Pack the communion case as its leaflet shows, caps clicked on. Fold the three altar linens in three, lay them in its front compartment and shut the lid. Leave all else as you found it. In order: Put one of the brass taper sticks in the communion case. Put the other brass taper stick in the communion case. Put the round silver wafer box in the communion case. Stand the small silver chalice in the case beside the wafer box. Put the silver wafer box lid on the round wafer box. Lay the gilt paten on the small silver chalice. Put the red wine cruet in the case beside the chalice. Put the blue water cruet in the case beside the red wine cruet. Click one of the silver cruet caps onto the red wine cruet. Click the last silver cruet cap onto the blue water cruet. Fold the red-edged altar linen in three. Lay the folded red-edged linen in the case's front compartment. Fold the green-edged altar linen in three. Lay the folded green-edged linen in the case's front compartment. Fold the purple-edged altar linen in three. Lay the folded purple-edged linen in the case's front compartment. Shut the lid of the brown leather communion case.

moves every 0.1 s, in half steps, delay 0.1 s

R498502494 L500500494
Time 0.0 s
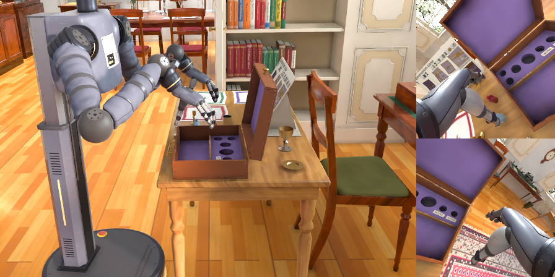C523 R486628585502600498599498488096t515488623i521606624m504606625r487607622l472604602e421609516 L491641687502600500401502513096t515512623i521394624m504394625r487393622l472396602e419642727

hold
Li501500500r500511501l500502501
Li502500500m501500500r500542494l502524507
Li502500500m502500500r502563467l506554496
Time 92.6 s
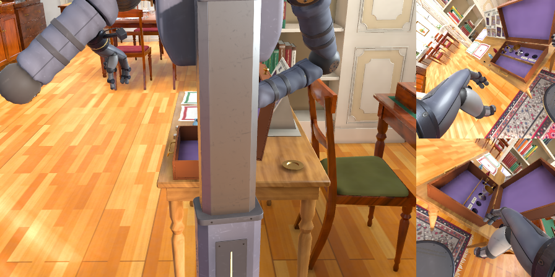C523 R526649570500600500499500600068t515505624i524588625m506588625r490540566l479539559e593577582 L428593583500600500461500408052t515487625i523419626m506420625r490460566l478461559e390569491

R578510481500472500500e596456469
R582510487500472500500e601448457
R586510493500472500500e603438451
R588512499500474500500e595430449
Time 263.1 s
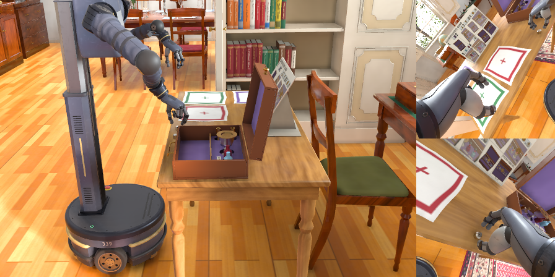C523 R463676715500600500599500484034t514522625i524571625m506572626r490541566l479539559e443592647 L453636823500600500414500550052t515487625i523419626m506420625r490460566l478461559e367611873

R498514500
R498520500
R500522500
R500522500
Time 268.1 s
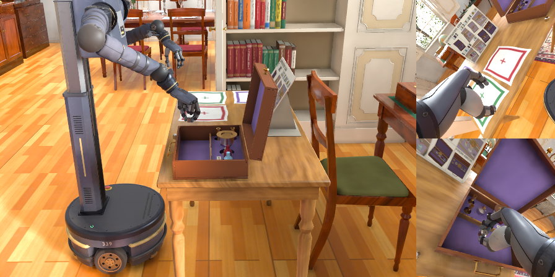C523 R481652656504600501599496484011t515533624i525560625m507559625r490543556l478542551e399563617 L453636823500600500414500550052t515487625i523419626m506420625r490460566l478461559e367611873

R529500422500500498500
R529500424500500496500
R529498424
R533498426500500498500
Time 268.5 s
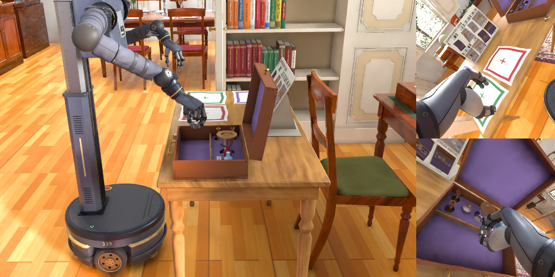C523 R487652639506600501598494483011t515533624i525560625m507559625r490543556l478542551e397563617 L453636823500600500414500550052t515487625i523419626m506420625r490460566l478461559e367611873

R539500434500500498500
R551502449500500498500
R566502465e562498509
R576502475e572496515
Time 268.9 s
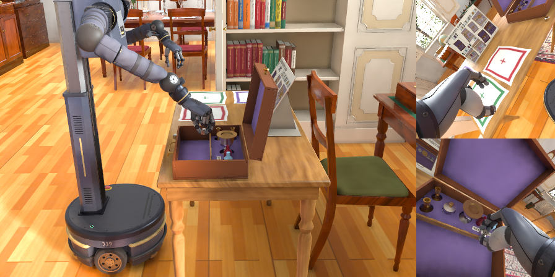C523 R497653626507600502598493483011t515533624i525560625m507559625r490543556l478542551e405563618 L453636823500600500414500550052t515487625i523419626m506420625r490460566l478461559e367611873

R580502481
R568510485
R554516489
R530526494
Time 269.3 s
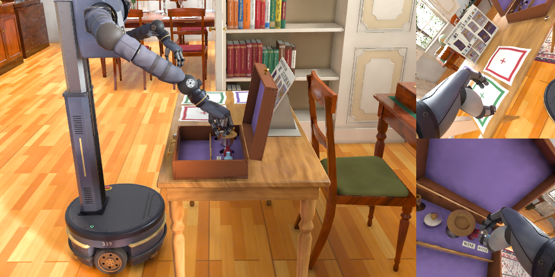C523 R513654622507600502598493484011t515533624i525560625m507559625r490543556l478542551e421564623 L453636823500600500414500550052t515487625i523419626m506420625r490460566l478461559e367611873

R510532496
R502528498e508520506
R500516500e500516502
R498508498
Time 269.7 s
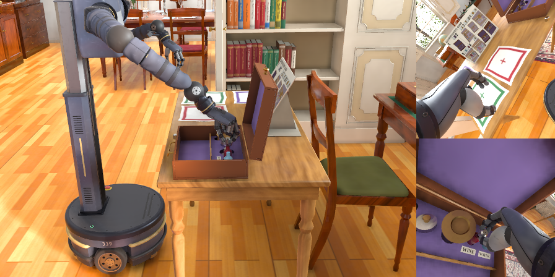C523 R516660621507600502598493484011t515533624i525560625m507559625r490543556l478542551e424568625 L453636823500600500414500550052t515487625i523419626m506420625r490460566l478461559e367611873

hold
hold
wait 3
R500500500
R500502500
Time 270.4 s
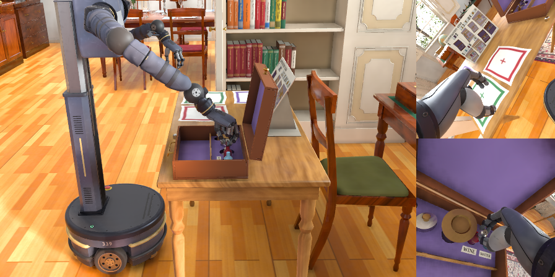C523 R516661621508600501598493483011t515533624i525560625m507559625r490543556l478542551e424568625 L453636823500600500414500550052t515487625i523419626m506420625r490460566l478461559e367611873

R500504500
R500506500
R500508500
R500508500
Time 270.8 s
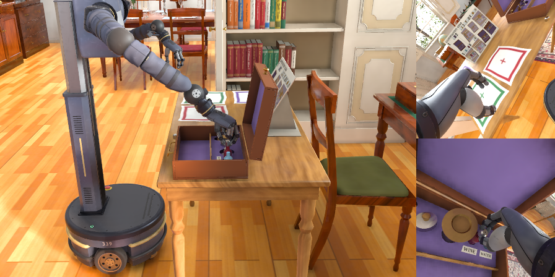C523 R516662621508600501598493483011t515533624i525560625m507559625r490543556l478542551e424569625 L453636823500600500414500550052t515487625i523419626m506420625r490460566l478461559e367611873

R500508500
R500508500
R500506502
R500506502
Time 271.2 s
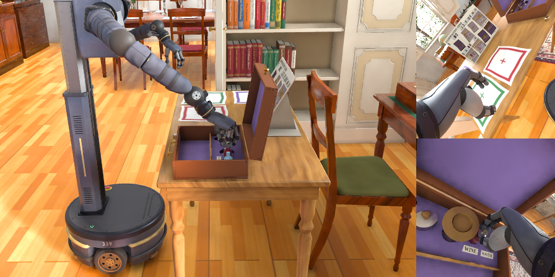C523 R516664621507600502598493483011t515533624i525560625m507559625r490543556l478542551e425570626 L453636823500600500414500550052t515487625i523419626m506420625r490460566l478461559e367611873

R500508500
R500508500
R500506500
R498506500
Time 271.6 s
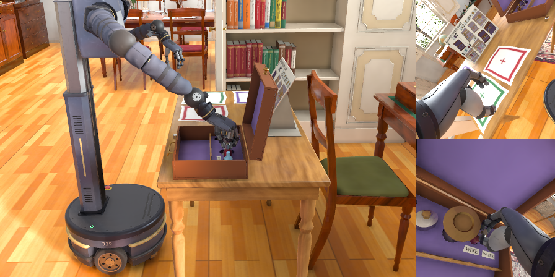C523 R516665621508600501598493483011t515533624i525559625m507559625r490543556l478542551e426570626 L453636823500600500414500550052t515487625i523419626m506420625r490460566l478461559e367611873

R498508498
hold
hold
hold
hold
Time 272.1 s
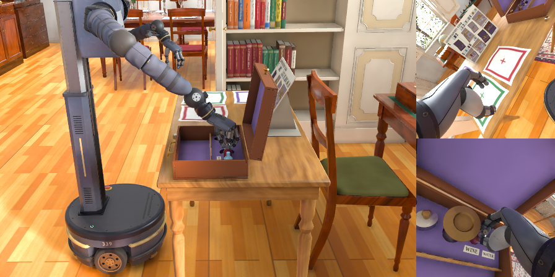C523 R516665621508600502598492483011t515533624i525559625m507559625r490543556l478542551e426570626 L453636823500600500414500550052t515487625i523419626m506420625r490460566l478461559e367611873

hold
R498510500
hold
R498512498
R498514498
R498516500
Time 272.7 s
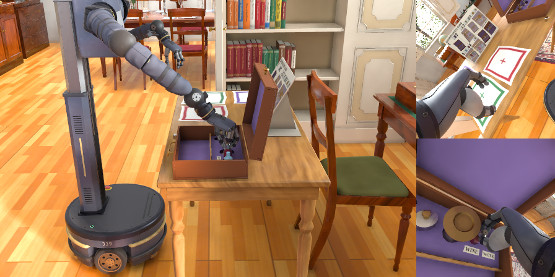C523 R516665621508600502598492483010t515533624i525559625m507559625r490543556l478542551e426571626 L453636823500600500414500550052t515487625i523419626m506420625r490460566l478461559e367611873

R498518498
R498520498
R498522500
R498522500t502521492m499491496
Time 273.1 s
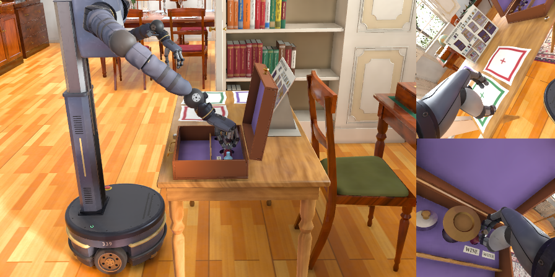C523 R516666621509600501598492483010t515533624i525559625m506559625r490543556l478542551e426571627 L453636823500600500414500550052t515487625i523419626m506420625r490460566l478461559e367611873

R498524500
hold
R498524498
R504504498500500500500
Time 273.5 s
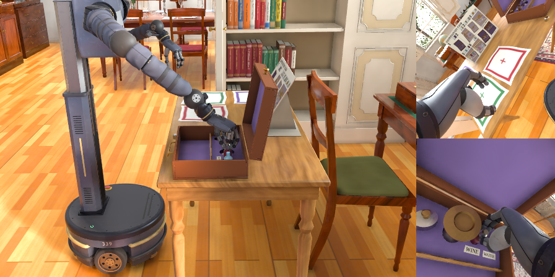C523 R516666621509600501598492483010t514533624i524559625m506558624r490543556l478542551e426571627 L453636823500600500414500550052t515487625i523419626m506420625r490460566l478461559e367611873

hold
hold
hold
hold
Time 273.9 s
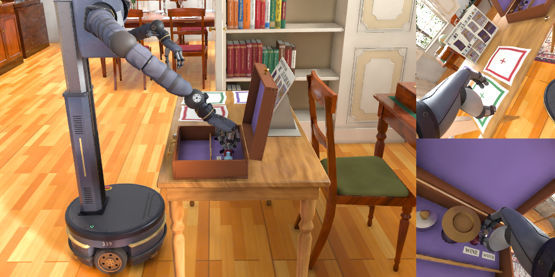C523 R516666621509600501598491483010t514533624i524558625m506558624r490543556l478542551e426571627 L453636823500600500414500550052t515487625i523419626m506420625r490460566l478461559e367611873

hold
R500502500
R498498500
R500496498
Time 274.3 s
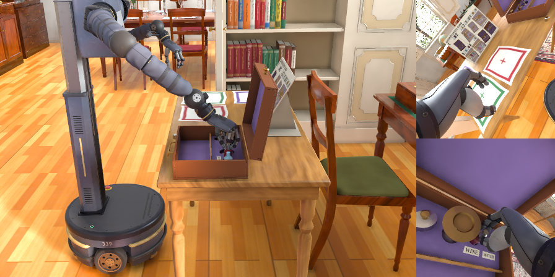C523 R516666621509600501598492483010t514533624i524558625m506558624r490543556l478542551e425571626 L453636823500600500414500550052t515487625i523419626m506420625r490460566l478461559e367611873

R500494498
R500494500t504522493i497488496m500492497
hold
hold
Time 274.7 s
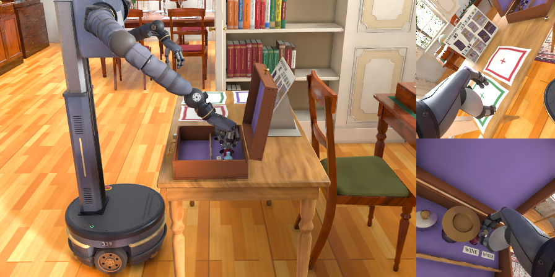C523 R516665621509600501598492483010t515533624i524559625m506559625r490543556l478542551e425571626 L453636823500600500414500550052t515487625i523419626m506420625r490460566l478461559e367611873

R500498500t503521492i497486495m500491496
hold
hold
R500502500
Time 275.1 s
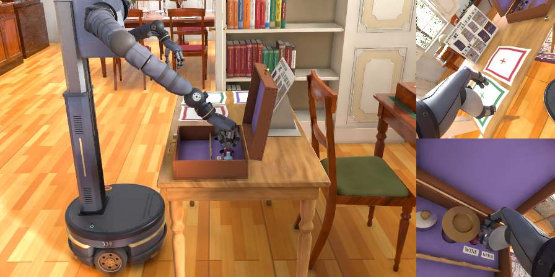C523 R516665621509600501598492483010t515534624i525559626m506559625r490543556l478542551e425571626 L453636823500600500414500550052t515487625i523419626m506420625r490460566l478461559e367611873

R500506500
R498508500
R498506500
R498506500
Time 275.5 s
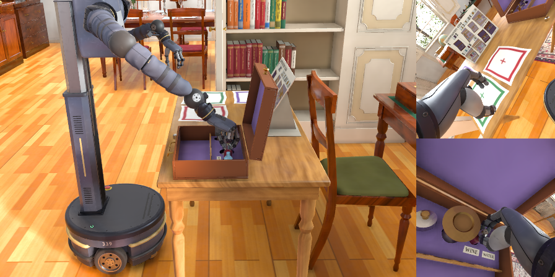C523 R516666621509600501598491483010t515534624i525559626m506559625r490543556l478542551e425571626 L453636823500600500414500550052t515487625i523419626m506420625r490460566l478461559e367611873

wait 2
Rt501511497i498493498m500496499
Rt500501500i500500501m500500501
Rt500499500i500501500m500502500
Rt500498500i500502500m500503500
Rt500497499i500504499m500504499
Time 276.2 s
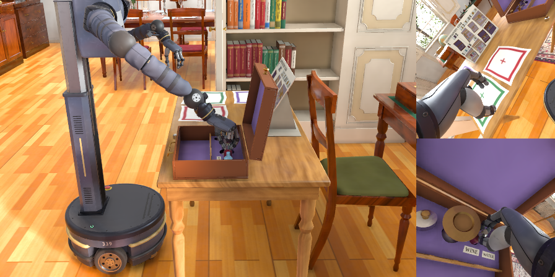C523 R516666621509600501598491483014t515531625i525561626m506560625r490543556l478542551e425571626 L453636823500600500414500550052t515487625i523419626m506420625r490460566l478461559e367611873

Rt500493500i500509500m500508500r500499502l500499501
Rt500491500i499510499m500509500r500496504l501498505
Rt500494500r500499505l500499503
Ri499503500r500499503l501499505
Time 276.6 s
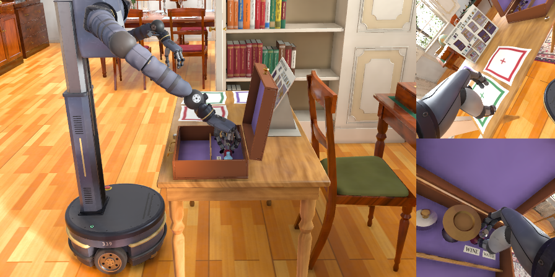C523 R516666621509600501598492483031t515524624i524570625m506569625r490541559l478540554e425571626 L453636823500600500414500550052t515487625i523419626m506420625r490460566l478461559e367611873

Rr500501504l501499504
hold
Ri500499500r500500503l500500502
Rr500500502
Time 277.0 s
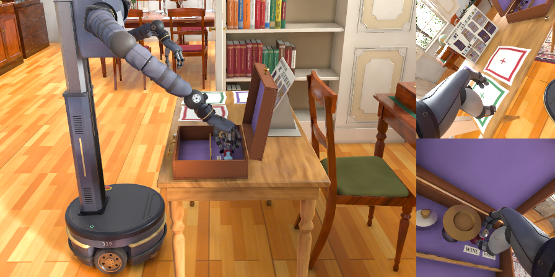C523 R516666621509600501598492483034t515522624i524572626m506571625r490541564l479539559e425571626 L453636823500600500414500550052t515487625i523419626m506420625r490460566l478461559e367611873

Rl500500501
Rr500499501
R500498500r500499501
R500492500
R500480500
R500466500
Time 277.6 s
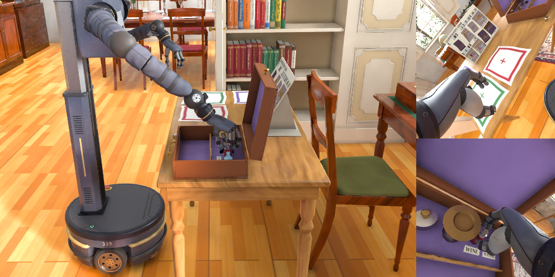C523 R516665621509600501598492483034t515522624i524571626m506571625r490540566l478539559e424570626 L453636823500600500414500550052t515487625i523419626m506420625r490460566l478461559e367611873

R498452502
R496444504500498502500
R486444510500492502500
R472456520500486504500
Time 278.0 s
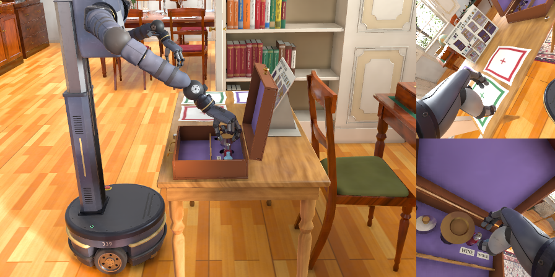C523 R515654621508600501598492484034t515522624i524571626m506571625r490540566l478539559e419566623 L453636823500600500414500550052t515487625i523419626m506420625r490460566l478461559e367611873

R456470529498480504500
R446482537498474506500
R441492543498472508500
R441494545498472508500
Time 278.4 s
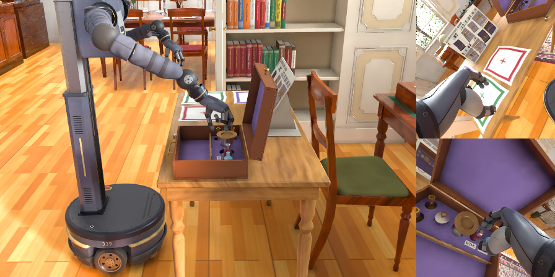C523 R505649628504600501600496501034t515522624i524571626m506571625r490540566l478539559e408563619 L453636823500600500414500550052t515487625i523419626m506420625r490460566l478461559e367611873

R445494545500472506500
R451498547500470504500
R457500551500470504500
R461502552500470502500
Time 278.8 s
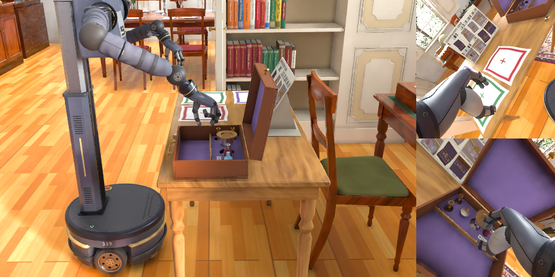C523 R493648638501600500597499523034t515522624i524571626m506571625r490540566l478539559e401562618 L453636823500600500414500550052t515487625i523419626m506420625r490460566l478461559e367611873

R465504554500470500500
R467504554502470500500
R467504556502470502500
R465504554500472502500
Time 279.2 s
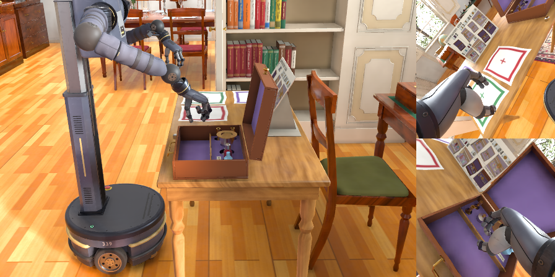C523 R486648650500600500589500545034t515522624i524571626m506571625r490540566l478539559e398563617 L453636823500600500414500550052t515487625i523419626m506420625r490460566l478461559e367611873

R465504554500472500500
R467504554500470500500
R467504554502470500500
R467504554502470500500
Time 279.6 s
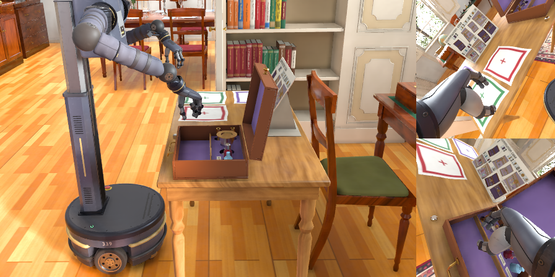C523 R478649662500600500577500564034t515522624i524571626m506571625r490540566l478539559e398563617 L453636823500600500414500550052t515487625i523419626m506420625r490460566l478461559e367611873

R465504554500470502500
R465504554500470502500
R467504554500472500500
R467504554500472500500e520498502
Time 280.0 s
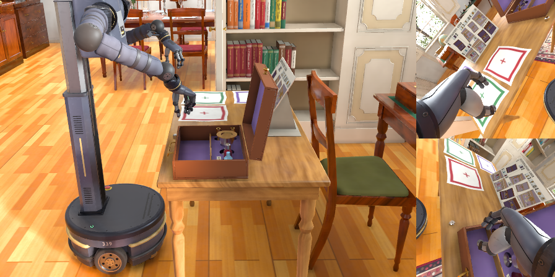C523 R470650674500600500561500579034t515522624i524571626m506571625r490540566l478539559e399563617 L453636823500600500414500550052t515487625i523419626m506420625r490460566l478461559e367611873

R469508552502472500500e528496502
R471516550502472500500e530502506
R475534542500476500500
R480554534500480500500
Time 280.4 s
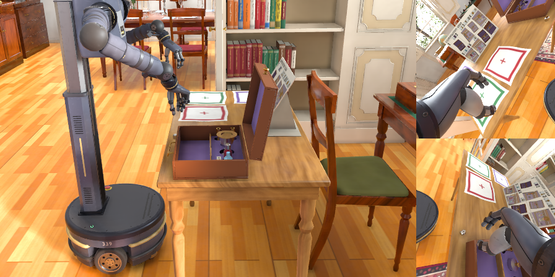C523 R464653686500600500543500590034t515522624i524571626m506571625r490540566l478539559e406564619 L453636823500600500414500550052t515487625i523419626m506420625r490460566l478461559e367611873

R488568522500486500500
R494572514500490500500
R496564508
R498550502500498500500
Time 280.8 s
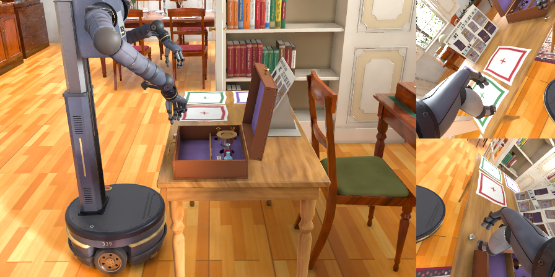C523 R461668690500600500533500594034t515522624i524571626m506571625r490540566l478539559e416569622 L453636823500600500414500550052t515487625i523419626m506420625r490460566l478461559e367611873

R498536500
R500524500
R500512500
R500504500
